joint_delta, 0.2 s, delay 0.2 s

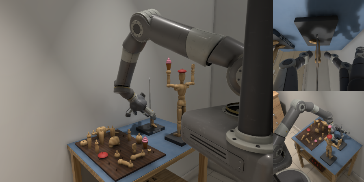R joints -31 59 -20 84 -51 57 19, 703 1 92, 17 -67 -73, 98 21 4, 38, tips 0 -31 176, 30 120 162, 0 29 178, -30 121 160. Torso joints 792. Camera -278 472 454, 91 -36 -19, -37 -93 -3

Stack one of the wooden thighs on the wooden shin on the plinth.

R477486528445544620471501t500499500i500505496m500500500r500504497
